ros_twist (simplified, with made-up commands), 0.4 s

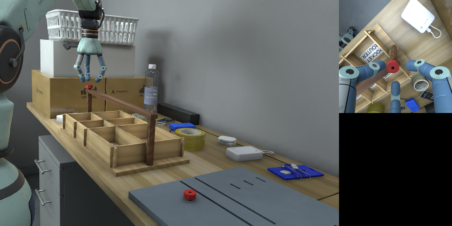R 344 517 195, 0 0 -100, 93 36 0, 42, tips 0 -29 147, 25 14 146, -25 15 146. Base. Camera -61 -661 325, 54 82 -20, 84 -54 6

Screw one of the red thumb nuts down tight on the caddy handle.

twist: {linear: {x: -0.002, y: -0.007, z: -0.001}, angular: {x: -0.01, y: -0.02, z: 0.31}}
gripper: {position: 0.042}
thumb: {thumb_x: 0.000, thumb_y: 0.000, thumb_z: 0.000}
index: {index_x: 0.000, index_y: 0.000, index_z: 0.000}
middle: {middle_x: 0.000, middle_y: 0.000, middle_z: 0.000}
cmd_vel: {linear: {x: 0.000, y: 0.000}, angular: {z: 0.000}}
